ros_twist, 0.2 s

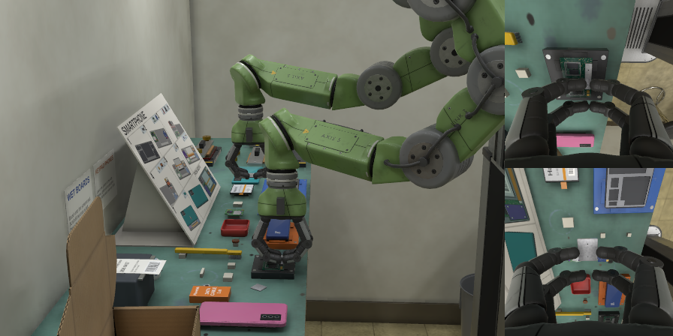R 438 -291 86, -1 0 -100, -100 0 1, 21, tips 18 -19 131, 18 18 131, -18 12 128, -18 -12 128. L 349 65 24, 0 14 -99, -100 2 0, 3, tips 18 8 131, 18 -11 131, -18 -7 131, -18 8 130. Base. Camera 286 1303 564, 9 -96 -27, -100 -9 -2

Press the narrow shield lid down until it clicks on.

right_twist: {linear: {x: 0.000, y: 0.000, z: 0.000}, angular: {x: 0.00, y: 0.00, z: 0.00}}
right_gripper: {position: 0.006}
right_thumb: {thumb_x: 0.000, thumb_y: 0.000, thumb_z: 0.000}
right_index: {index_x: 0.000, index_y: 0.000, index_z: 0.000}
right_middle: {middle_x: 0.000, middle_y: 0.000, middle_z: 0.000}
right_ring: {ring_x: 0.000, ring_y: 0.000, ring_z: 0.000}
left_twist: {linear: {x: 0.001, y: 0.003, z: -0.015}, angular: {x: 0.00, y: 0.00, z: 0.00}}
left_gripper: {position: 0.000}
left_thumb: {thumb_x: 0.000, thumb_y: -0.014, thumb_z: 0.000}
left_index: {index_x: 0.000, index_y: 0.013, index_z: 0.003}
left_middle: {middle_x: 0.000, middle_y: 0.000, middle_z: 0.000}
left_ring: {ring_x: 0.000, ring_y: -0.007, ring_z: 0.000}
cmd_vel: {linear: {x: 0.000, y: 0.000}, angular: {z: 0.00}}
